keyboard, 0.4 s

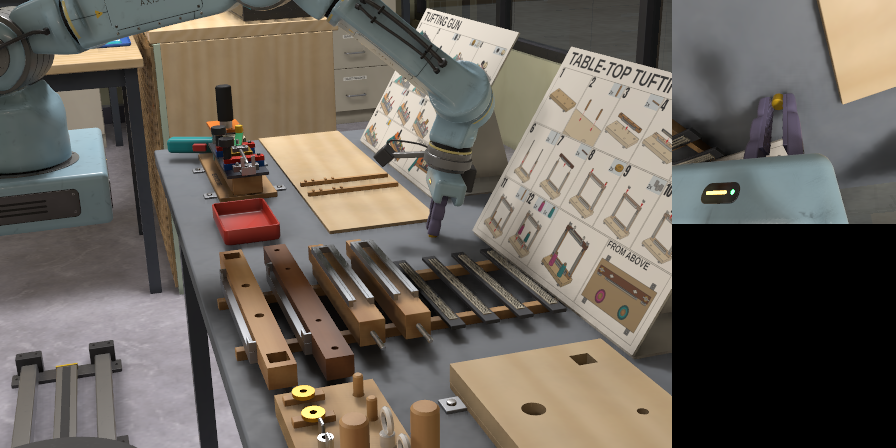R 127 450 1266, -21 98 0, -1 0 100, 13. Base. Camera 1218, -1 33 94, 100 4 0

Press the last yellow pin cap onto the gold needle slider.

> a13 r26 w12 q2 x5
